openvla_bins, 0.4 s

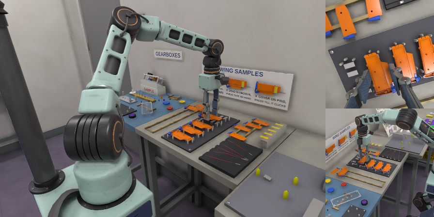R 212 23 901, 7 92 38, -78 29 -56, 42. Base. Camera 423, -7 -92 -38

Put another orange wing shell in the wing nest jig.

128 132 130 129 128 127 74 128 128 128
